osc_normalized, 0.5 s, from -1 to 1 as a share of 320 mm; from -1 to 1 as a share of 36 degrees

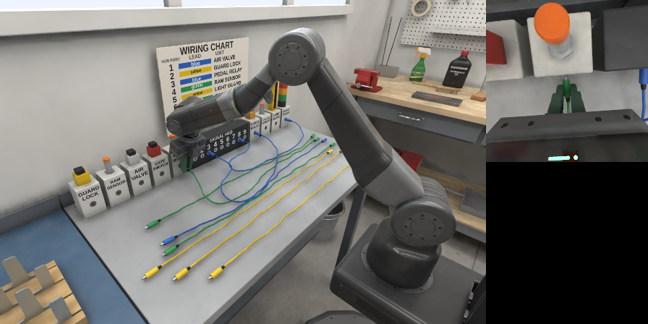R 719 167 47, 26 0 -97, 0 -100 0, 12. Base. Camera 16 627 556, 59 -63 -51, -72 -69 1

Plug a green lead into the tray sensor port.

[0.053, -0.001, 0.004, 0.000, 0.000, 0.000, 0.99, -0.001, 0.000, 0.001]
